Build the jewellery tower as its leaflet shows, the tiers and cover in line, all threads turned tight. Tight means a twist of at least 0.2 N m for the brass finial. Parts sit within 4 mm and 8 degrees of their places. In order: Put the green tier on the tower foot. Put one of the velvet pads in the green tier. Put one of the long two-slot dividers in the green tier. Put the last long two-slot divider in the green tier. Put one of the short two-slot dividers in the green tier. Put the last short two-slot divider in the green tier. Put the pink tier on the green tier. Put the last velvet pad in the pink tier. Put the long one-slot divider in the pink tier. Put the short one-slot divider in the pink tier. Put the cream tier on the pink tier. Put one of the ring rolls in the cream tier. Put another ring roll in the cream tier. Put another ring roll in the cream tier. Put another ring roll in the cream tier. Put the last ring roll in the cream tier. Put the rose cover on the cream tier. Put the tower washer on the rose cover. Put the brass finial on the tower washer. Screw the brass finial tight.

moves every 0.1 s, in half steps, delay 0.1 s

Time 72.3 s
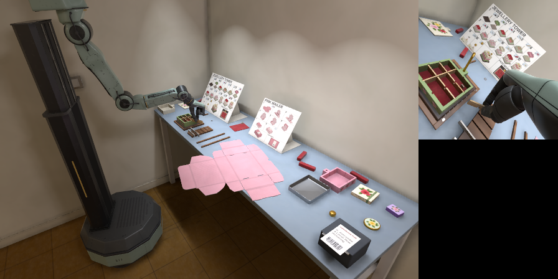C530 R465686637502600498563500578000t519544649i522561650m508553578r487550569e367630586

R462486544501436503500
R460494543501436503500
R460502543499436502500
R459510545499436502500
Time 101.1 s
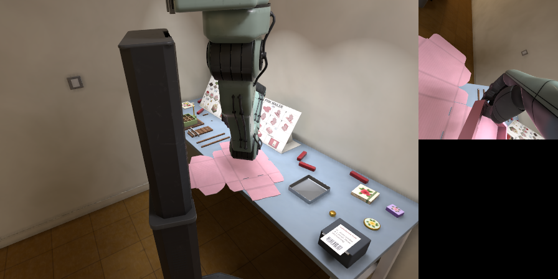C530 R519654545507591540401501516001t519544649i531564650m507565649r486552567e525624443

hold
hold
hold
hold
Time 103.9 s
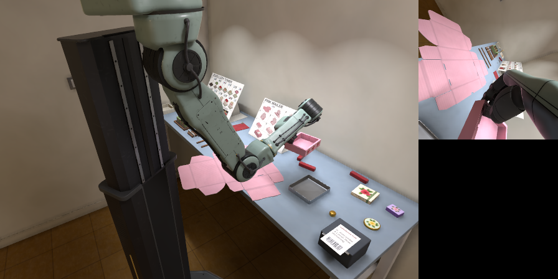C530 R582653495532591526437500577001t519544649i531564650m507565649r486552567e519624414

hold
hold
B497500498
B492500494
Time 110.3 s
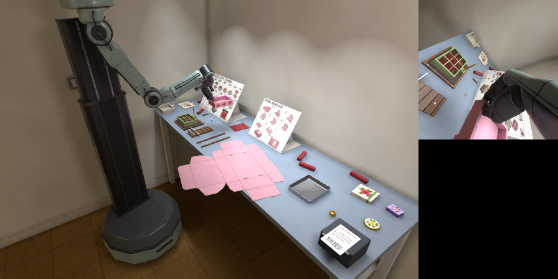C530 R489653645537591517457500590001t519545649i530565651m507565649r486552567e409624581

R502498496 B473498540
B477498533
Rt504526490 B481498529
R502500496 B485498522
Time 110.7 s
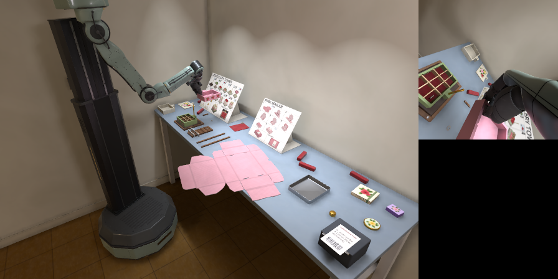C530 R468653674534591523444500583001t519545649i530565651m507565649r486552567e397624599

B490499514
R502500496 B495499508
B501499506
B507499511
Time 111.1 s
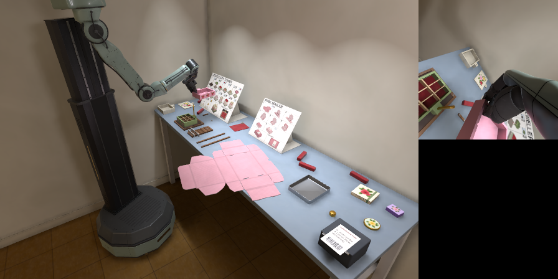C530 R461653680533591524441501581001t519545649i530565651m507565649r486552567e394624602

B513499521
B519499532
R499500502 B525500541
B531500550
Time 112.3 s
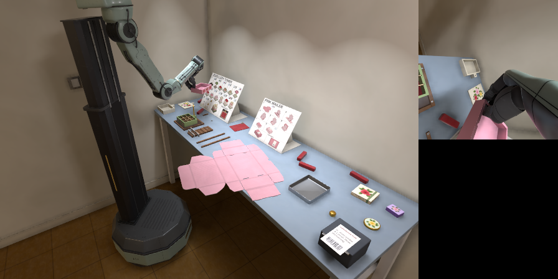C530 R455653706521591535414500551001t519545649i530565651m507565649r486552567e425624609

B546504565
B543504560
B539503554
R500498500 B535503547
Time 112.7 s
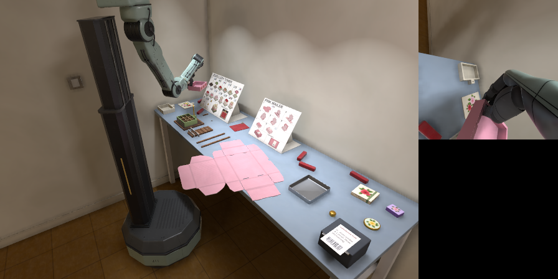C530 R447653718514591539406500533001t519545649i530565651m507565649r486552567e436624616

B531503541
B525502532
R501500498 B519502522
B513502516
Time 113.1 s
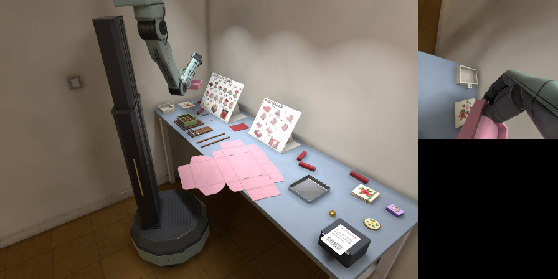C530 R442653723509591540403500522001t519545649i530565651m507565649r486552567e442624620

R501498498 B507502508
hold
R498498499
hold
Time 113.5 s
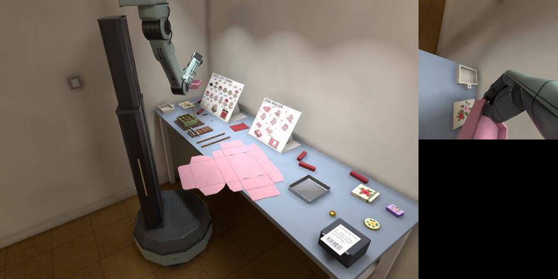C530 R442653725508591540402500519001t519545649i530565651m507565649r486552567e444624622

hold
hold
R502500492500512500500 B500500500
R500502482500524500500
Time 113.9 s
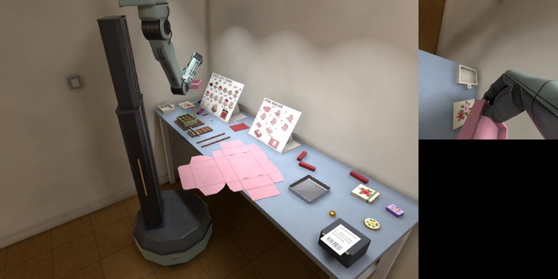C530 R442653725509591540402500521001t519545649i530565651m507565649r486552567e444625621

R500502478501532498500t502526490i498487495
R500504476501536498500
R500504476502536501500
R500504476502536501500
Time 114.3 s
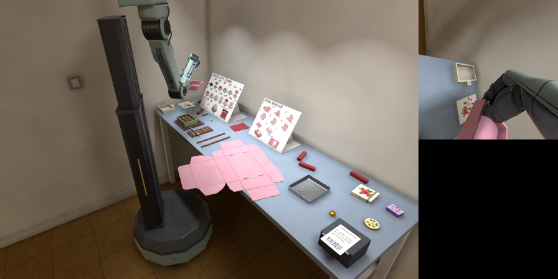C530 R443654720518591536410500544001t519545649i530565651m507565649r486552567e440629610

R500504476501536498500
R501504474501536498500
R500504476500536500500
R502506477500536500500
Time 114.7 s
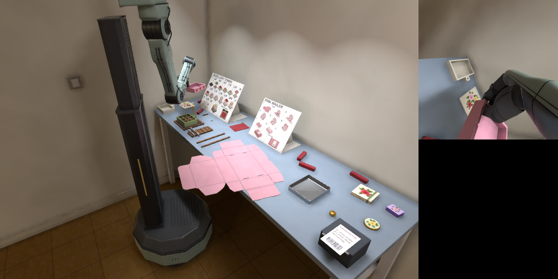C530 R443655714528591530426500567001t519545649i530565651m507565649r486552567e436633601

R502506477501536498500
R502504477501536498500
R500504476501536498500
R500504476500536500500
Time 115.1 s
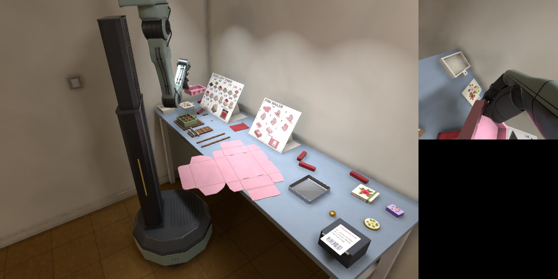C530 R444656709534591523445500583001t519545649i530565651m507565649r486552567e433634595

R501504479500536500500
R503504479499536497500
R504504478499538497500
R502504477500538500500
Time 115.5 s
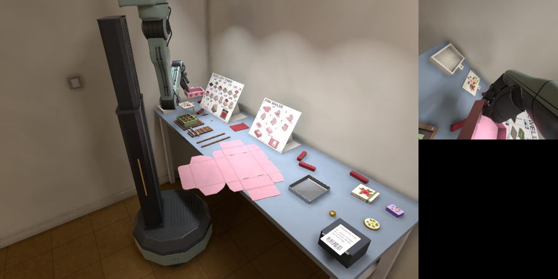C530 R445657703540591511474500597001t519545649i530564651m507565650r486552567e431635589

R502504477500536500500
R502504477499536497500
R503504479499536497500
R503506479500536500500
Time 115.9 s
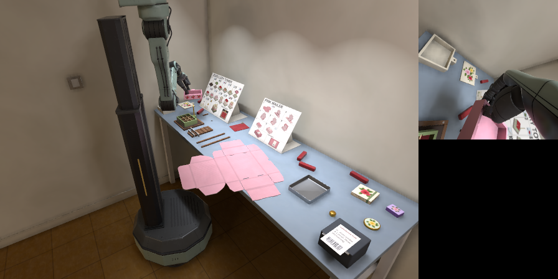C530 R446658697541591499502500600001t519545649i530565651m507565650r486552567e430635587

R504504478500536500500
R504504478498536499500
R504504478498536499500
R504504478498536499500
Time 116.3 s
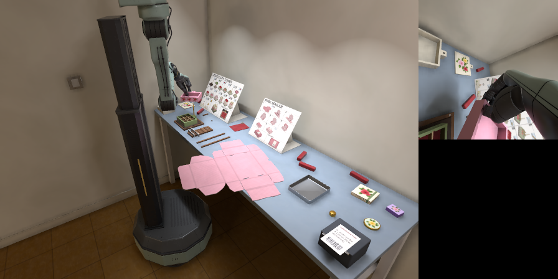C530 R446659693540591490527499596001t519545649i530565651m507565650r486552567e429635588

R504504478498536499500
R504504478498536499500
R504504478498536499500
R504506478498536499500
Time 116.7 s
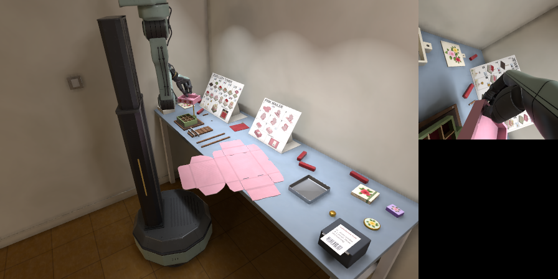C530 R447660687535591479552499585001t519545649i530565651m507565650r486552567e428635591

R506506478498538499500
R506504478500538500500
R506504478500536500500
R507506477497534501500
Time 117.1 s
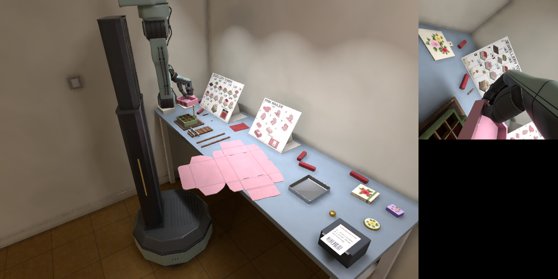C530 R448662682528591470575499567001t519545649i530565651m507565650r486552567e427634595

R504514482497526501500
R502520490498516499500
R500514496498508499500
hold
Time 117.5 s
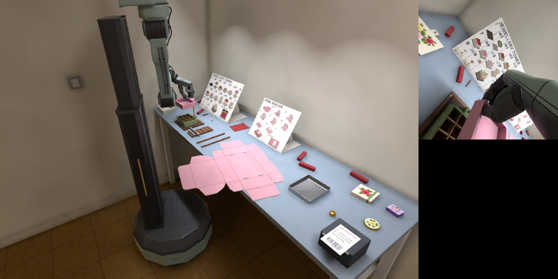C530 R449665678521591465587499550001t519545649i530565651m507565650r486552567e427633597

R500500500
hold
hold
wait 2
R500504500500498500500
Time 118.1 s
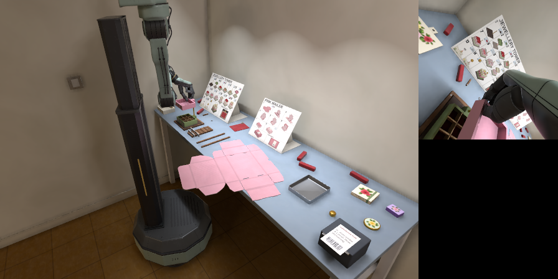C530 R449665678521591464587500550001t519545649i530564651m507565650r486552567e427633598

R502508501
R503510499500498500500
R500510500
hold
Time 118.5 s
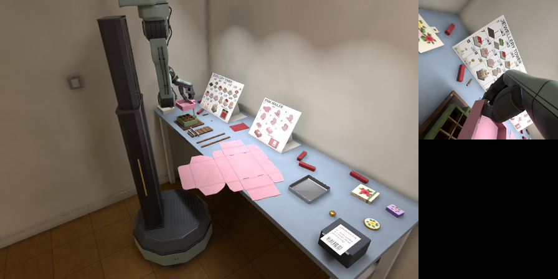C530 R449667678521591465586499551001t519545649i530564651m507565649r486552567e427634597

R500502500
hold
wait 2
R500506500
R500514500
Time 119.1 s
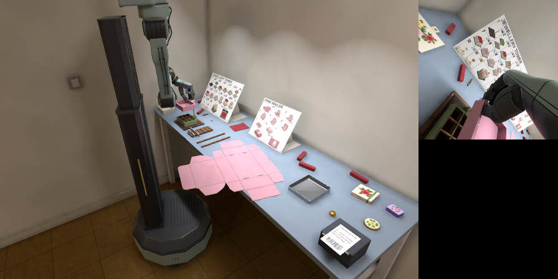C530 R449668678521591465586499551001t519545649i530564651m507565650r486552567e427634596

R500510500
R499502502
R499500502
R498500499
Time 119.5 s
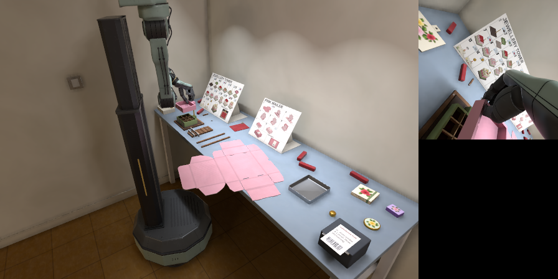C530 R449670678521591465586499551001t519545649i530564651m507565650r486552567e427634596

R499500497
R501502498
hold
R500502500
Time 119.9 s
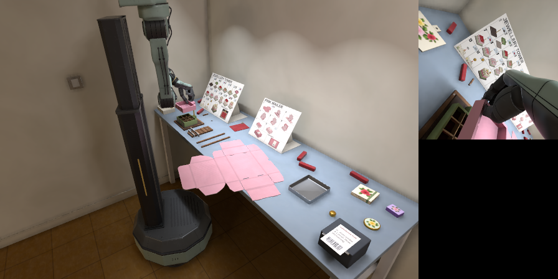C530 R449670678521591465586499551001t519545649i530565651m507565650r486552567e427634596

R500502500
hold
hold
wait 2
R500510500501500503500
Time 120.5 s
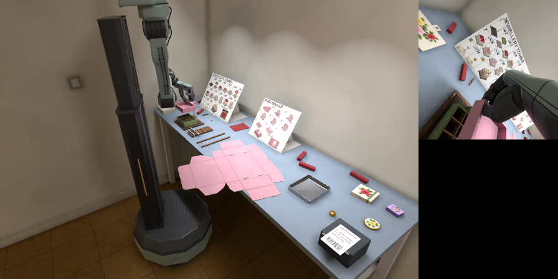C530 R449671678521591465586499551001t519545649i530565651m507565650r486552567e427634596

R501524498503500504500
R501534498
R500540500
R500542500
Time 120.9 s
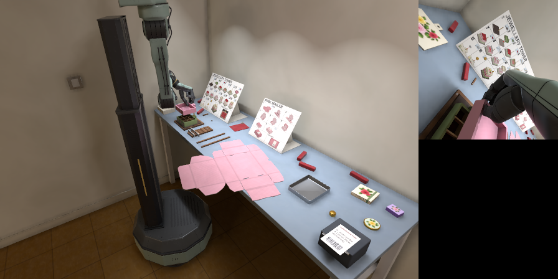C530 R449676678520592466586500551001t519545649i530565651m507565650r486552567e427634594

R500542500
R500540500
R500534500
R498524499498500499500
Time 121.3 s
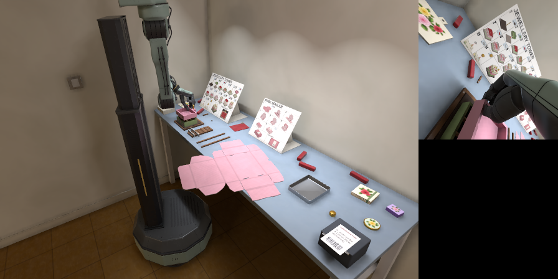C530 R449686678520592466586500551001t519545649i530565651m507565650r486552567e427634593

R498516499
hold
hold
R500500500
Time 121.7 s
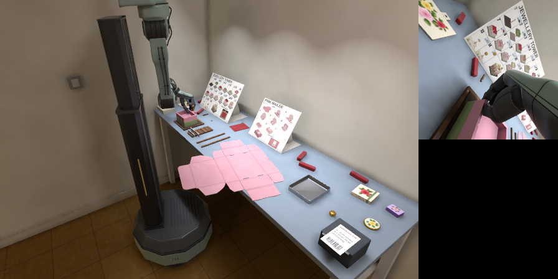C530 R449689678521591465586500551001t519545649i530564651m507565650r486552567e427634594

hold
Rt502520493i498490496m500492496
Rt500507498i499497499m500497499
Rt500499500i500501500m500501500
hold
Ri500501500m500501500
Rt500500499i500501500m500501500
Rt500498500i500503500m500503500
Rt500494500i500510500m500507500r500498503
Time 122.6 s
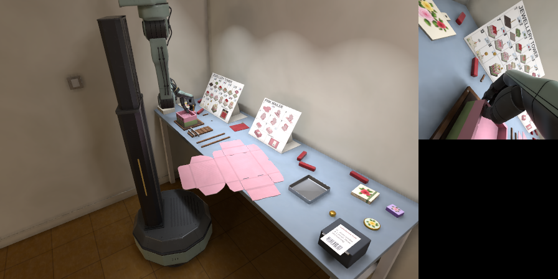C530 R449689678520591465586500551006t519542649i530567651m508567650r486552567e427634594

Rt501495500i500507499m500505500r500497507
Rt501498500i500504499r500497508
R500498500t501501500r500498508
R500486500i500499500
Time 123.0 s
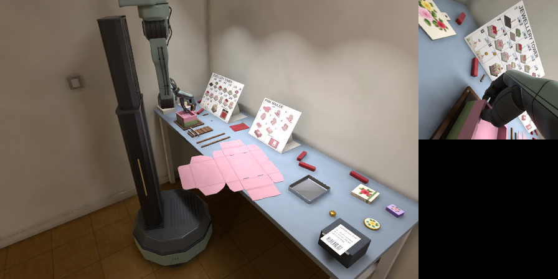C530 R449689678520591465586500551017t519537649i530574650m508573650r486549574e427634594

R500472500t500501500m501500500r500500503
R500468500r500500502
R500472500
R500484500
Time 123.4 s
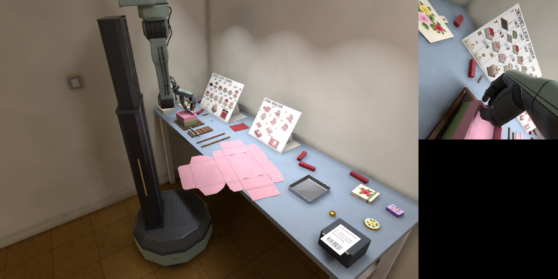C530 R449683678520592465586500551015t519539649i530573650m508573650r486548579e427634594

hold
hold
hold
Rt500495501i500508502m499497497
Rt500479503i498525504m498484483
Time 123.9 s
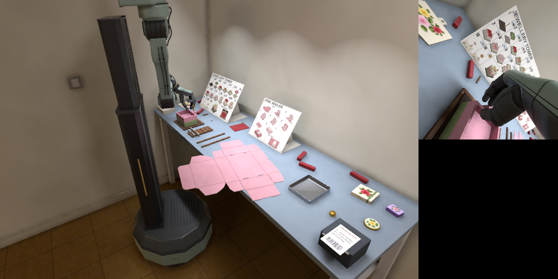C530 R449682678520591465586500551015t519539649i530573650m509573650r486548580e427634594

Rt500463502i496538502m499477460
Rt500458499i492540497m500484449
Rt500468496i493528495m501496460
Ri493514496
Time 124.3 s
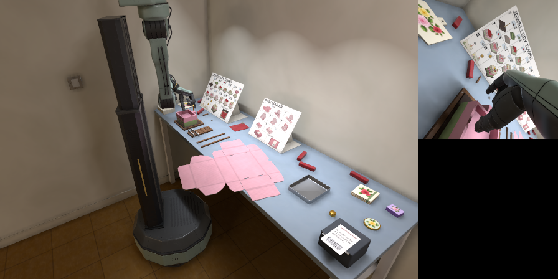C530 R449682678520591465586500551066t519498650i525617651m507550601r486548580e427634594

Rt500493498
hold
R501498498t500505501i500498501
R501490498t500509501i500496501
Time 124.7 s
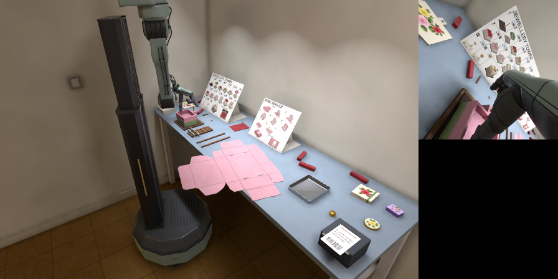C530 R449682678520591465586500551081t519487648i519624649m507552590r486548580e427634594

R500482500t500512501i500493501
R502474501501498498500t500511500i500491501
R505466498t500511500i500491500
R512458494499496502500t500510500i500490500
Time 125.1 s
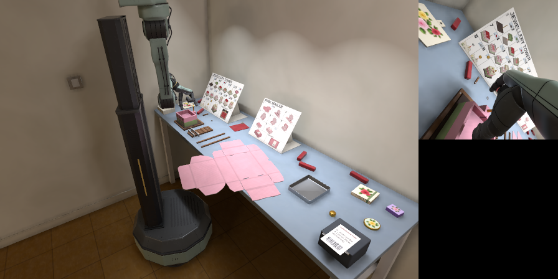C530 R449678678521591466586499551065t520500649i520616650m507552590r486548580e427634594

R519452493501492503500t500511500i500490500
R531454490503488504500t500511500i500490500
R541462488503486504500t500510500i500489500
R549474486503482504500t500509500i500489500
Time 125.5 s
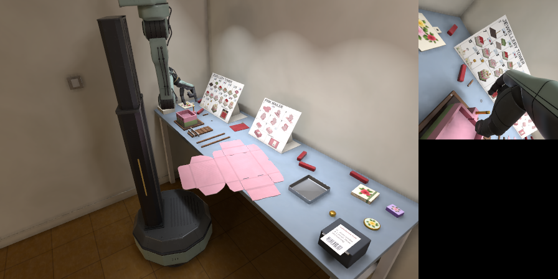C530 R453669676521592468583500556045t520513649i520603650m507552590r486548580e428635591

R554484484505480504500t500509500i500489500
R558492481505480504500t500509500i500489500
R558496481505478504500t500509500i500489500
R560498482505478504500t500509500i501489500
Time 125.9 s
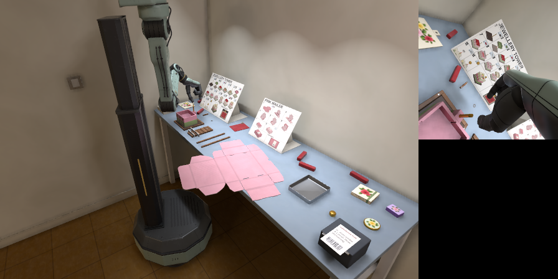C530 R467665673522594474572502569025t519526649i520588650m508552590r486548580e431636581

R560500482506478505500t500510500i501489500m500501500
R560500482507478503500t500510500i500494500
R558500481505480503500t500504500i500494500
R558500481505480504500t500504500i500495500
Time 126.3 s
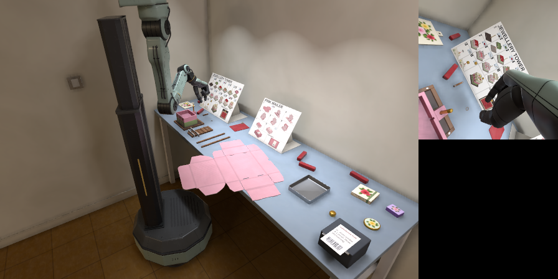C530 R478664670522596481561502580010t519536649i521577650m508552590r486548580e430636575

R560498482504478506500t500505498i501493498m500500499r500500499
R561498483504478506500t500501500i500498500m501500500r500501500
R561500484505478504500t500501500m501500500
R559500484505478504500t500499501m500500501r500500501
